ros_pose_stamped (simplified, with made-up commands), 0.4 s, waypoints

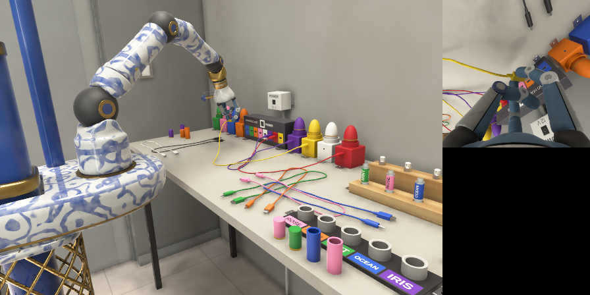R 637 272 118, 28 7 -96, 93 23 29, 20, tips 0 28 103, 13 0 144, -13 2 145. Base. Camera -71 -895 360, 47 84 -26, 86 -50 -7
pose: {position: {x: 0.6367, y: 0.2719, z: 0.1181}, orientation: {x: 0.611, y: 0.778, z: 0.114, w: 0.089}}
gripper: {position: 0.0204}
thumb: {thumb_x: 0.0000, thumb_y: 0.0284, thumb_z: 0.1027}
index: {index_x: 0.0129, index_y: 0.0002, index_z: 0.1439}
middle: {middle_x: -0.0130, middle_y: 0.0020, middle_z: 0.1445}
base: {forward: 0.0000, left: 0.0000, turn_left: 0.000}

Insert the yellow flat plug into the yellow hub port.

pose: {position: {x: 0.6496, y: 0.1555, z: 0.1239}, orientation: {x: 0.680, y: 0.712, z: 0.126, w: 0.120}}
gripper: {position: 0.0052}
thumb: {thumb_x: 0.0000, thumb_y: 0.0283, thumb_z: 0.1027}
index: {index_x: -0.0073, index_y: -0.0002, index_z: 0.1335}
middle: {middle_x: 0.0077, middle_y: -0.0005, middle_z: 0.1331}
base: {forward: -0.0001, left: 0.0000, turn_left: 0.000}
